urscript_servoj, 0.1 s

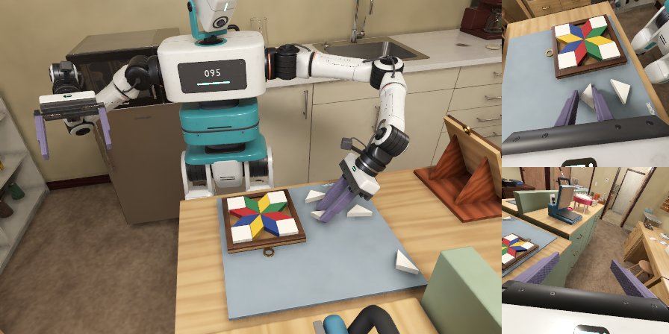R joints -7 56 45 141 -101 75 5, 433 -322 269, 84 31 -44, 40 -91 11, 128. L joints 88 67 -100 87 -55 68 -79, 476 285 39, 1 -57 -82, -100 -2 0, 34. Torso joints 356. Base. Camera 1144 90 669, -82 1 -57, 5 100 -6
servoj([-0.1261, 0.9836, 0.7935, 2.4679, -1.7692, 1.3164, 0.0785]) # right
rq_move(0) # right
servoj([1.5318, 1.1628, -1.7384, 1.5214, -0.9633, 1.1873, -1.3735]) # left
rq_move(188) # left
set_torso([0.356])
set_base([0.000, 0.000, 0.0000])

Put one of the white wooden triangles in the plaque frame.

servoj([-0.1267, 0.9824, 0.7949, 2.4682, -1.7686, 1.3171, 0.0776]) # right
servoj([1.5458, 1.1675, -1.7314, 1.5284, -0.9647, 1.2029, -1.3600]) # left
rq_move(200) # left
set_base([0.000, 0.000, -0.0001])
